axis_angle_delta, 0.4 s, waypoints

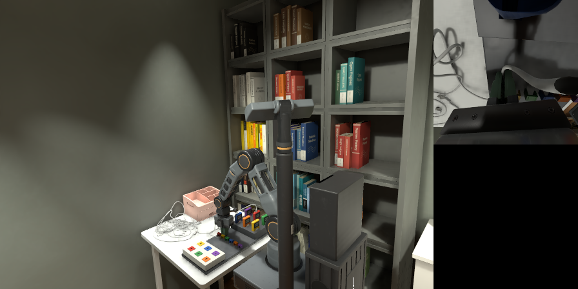R 442 -9 31, 0 -2 -100, -97 -23 0, 3. Base. Camera -495 832 762, 74 -65 -18, -67 -74 -6

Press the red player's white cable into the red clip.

position: 0.7 0.2 0.1; rotation: 0.01 0.01 -1.00 6.6; gripper: 0.3
